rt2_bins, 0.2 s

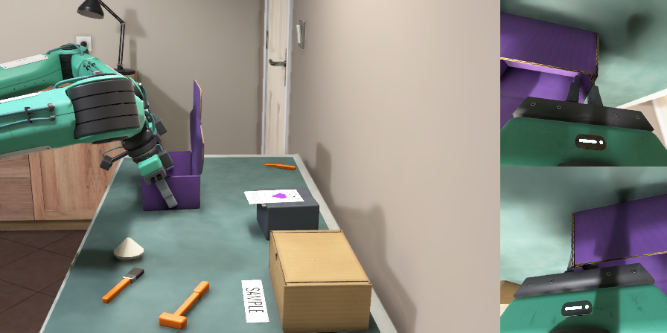R 580 -81 35, 43 -5 -90, 12 99 0, 9. L 606 114 65, 49 -7 -87, 13 99 -1, 15. Base. Camera 359 -1394 518, 29 91 -29, 96 -29 2

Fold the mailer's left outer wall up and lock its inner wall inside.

0 128 128 128 128 128 128 241 128 128 128 129 127 128 207 128 128 128
